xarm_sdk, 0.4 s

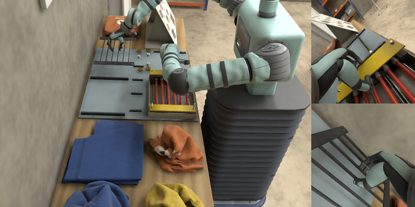R 634 -326 91, 0 0 -100, 100 -1 0, 25, tips 12 20 104, 20 58 105, 5 58 105. L 352 -151 70, -7 0 -100, 1 100 0, 22, tips 14 -15 91, 14 -63 92, 5 -37 53. Base. Camera 480 1065 927, -4 -75 -66, -100 1 5
right.set_servo_cartesian([633.7, -326.5, 90.8, 179.7, 0.1, 89.4])
right.set_gripper_position(265)
right.move_thumb(12.3, 20.4, 104.2)
right.move_index(19.7, 58.0, 105.1)
right.move_middle(4.9, 58.4, 104.9)
left.set_servo_cartesian([351.6, -150.7, 70.4, -179.9, -3.8, 179.7])
left.set_gripper_position(232)
left.move_thumb(13.7, -15.3, 90.8)
left.move_index(14.0, -62.5, 91.6)
left.move_middle(5.1, -37.3, 53.4)
base.move(0.0, 0.0, 0.0)

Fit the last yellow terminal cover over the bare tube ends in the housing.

right.set_servo_cartesian([633.5, -326.1, 92.3, 179.7, 0.2, 89.4])
right.set_gripper_position(108)
right.move_thumb(14.9, 47.5, 94.2)
right.move_index(18.0, 43.2, 100.3)
right.move_middle(4.5, 45.5, 99.9)
left.set_servo_cartesian([352.1, -151.0, 49.8, -179.9, -3.7, 179.7])
left.set_gripper_position(73)
left.move_thumb(13.8, -22.2, 88.7)
left.move_index(14.7, -56.2, 89.7)
left.move_middle(5.0, -37.0, 53.8)
